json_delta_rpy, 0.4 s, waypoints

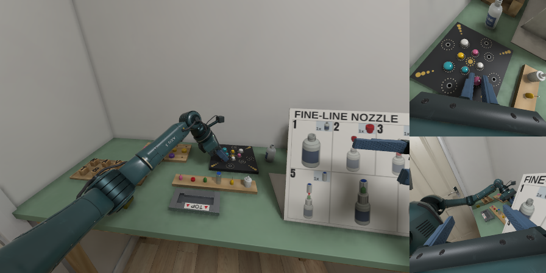R 388 -229 1062, 12 99 -7, 99 -12 -12, 110. L 643 45 853, 22 -59 -78, -94 -35 0, 17. Base. Camera 119 18 1212, 87 18 -46, 20 -98 0

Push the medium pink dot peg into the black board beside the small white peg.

{"right": {"position": {"x": 0.1, "y": 0.0, "z": -0.1}}, "left": {"position": {"x": 0.0, "y": 0.0, "z": -2.0}, "rotation": {"roll": -0.1, "pitch": -0.2, "yaw": 0.0}, "grip": 0.29}, "base": {"forward": -0.2, "left": 0.1, "turn_left": 0.0}}
